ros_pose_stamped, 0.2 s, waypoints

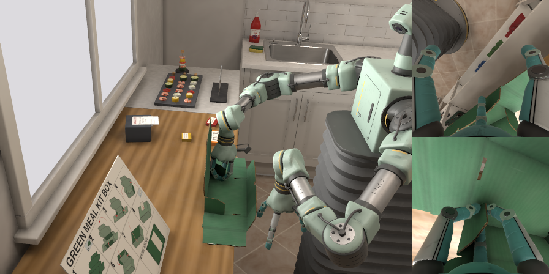R 533 -77 896, 3 1 -100, 22 98 2, 0, tips 0 -8 145, 3 5 145, -6 4 145. L 348 213 920, 0 0 -100, 39 92 0, 142, tips 0 82 146, 71 -41 146, -72 -38 147. Base. Camera 534 1205 1765, 4 -88 -48, -100 -8 5
right_pose: {position: {x: 0.5333, y: -0.0771, z: 0.8960}, orientation: {x: 0.109, y: 0.994, z: 0.009, w: 0.016}}
right_gripper: {position: 0.0000}
right_thumb: {thumb_x: 0.0000, thumb_y: -0.0079, thumb_z: 0.1446}
right_index: {index_x: 0.0030, index_y: 0.0052, index_z: 0.1449}
right_middle: {middle_x: -0.0063, middle_y: 0.0036, middle_z: 0.1454}
left_pose: {position: {x: 0.3484, y: 0.2132, z: 0.9198}, orientation: {x: 0.197, y: 0.980, z: -0.001, w: 0.001}}
left_gripper: {position: 0.1421}
left_thumb: {thumb_x: 0.0000, thumb_y: 0.0825, thumb_z: 0.1463}
left_index: {index_x: 0.0709, index_y: -0.0410, index_z: 0.1464}
left_middle: {middle_x: -0.0722, middle_y: -0.0377, middle_z: 0.1466}
base: {forward: 0.0000, left: 0.0000, turn_left: 0.000}

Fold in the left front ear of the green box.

right_pose: {position: {x: 0.5309, y: -0.0787, z: 0.8769}, orientation: {x: 0.108, y: 0.994, z: -0.001, w: 0.006}}
right_gripper: {position: 0.0254}
right_thumb: {thumb_x: 0.0000, thumb_y: 0.0129, thumb_z: 0.1312}
right_index: {index_x: -0.0224, index_y: -0.0132, index_z: 0.1223}
right_middle: {middle_x: 0.0204, middle_y: -0.0115, middle_z: 0.1230}
left_pose: {position: {x: 0.3485, y: 0.2344, z: 0.9164}, orientation: {x: 0.197, y: 0.980, z: 0.001, w: -0.001}}
left_thumb: {thumb_x: 0.0000, thumb_y: 0.0824, thumb_z: 0.1463}
left_index: {index_x: 0.0711, index_y: -0.0414, index_z: 0.1462}
left_middle: {middle_x: -0.0712, middle_y: -0.0409, middle_z: 0.1460}
base: {forward: 0.0006, left: 0.0004, turn_left: 0.000}
